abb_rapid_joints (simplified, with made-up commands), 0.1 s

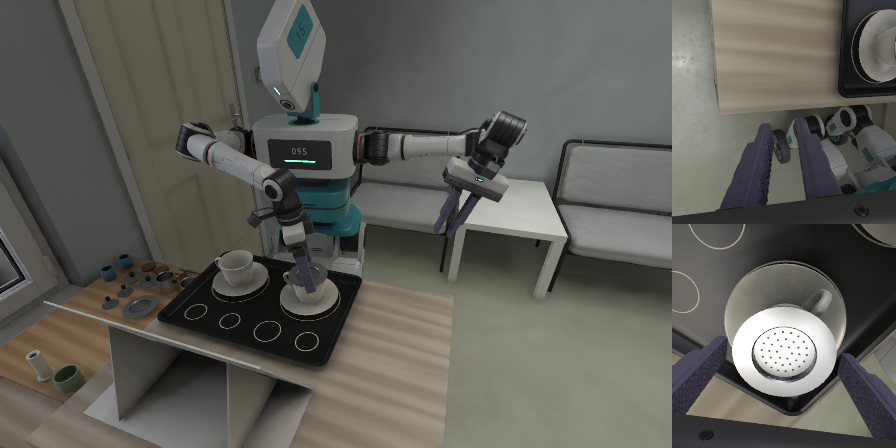R joints 109 -1 -109 74 -59 71 -43, 456 91 877, -6 16 -98, -95 -33 0, 116. L joints 123 77 -100 86 -64 108 17, 401 427 1004, 0 -34 -94, 0 -94 34, 24. Torso joints 262. Base. Camera 1139 301 1438, -85 -16 -50, -17 98 -3
T_ROB_R: MoveAbsJ [109.5,-0.5,-108.9,73.5,-58.5,71.0,-42.6], v10, fine, tool0;
T_ROB_R: g_MoveTo 116.4;
T_ROB_L: MoveAbsJ [122.8,77.3,-100.0,86.1,-63.6,108.1,16.5], v10, fine, tool0;
T_ROB_L: g_MoveTo 23.9;
Set_torso [262.5];
Set_base [0.0,0.0,0.0];

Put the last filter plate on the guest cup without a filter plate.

T_ROB_R: MoveAbsJ [110.9,0.4,-107.9,74.0,-57.8,72.4,-42.6], v60, fine, tool0;
T_ROB_L: MoveAbsJ [122.8,77.4,-100.0,86.2,-63.6,108.2,16.6], v10, fine, tool0;
Set_base [-0.1,0.0,0.0];
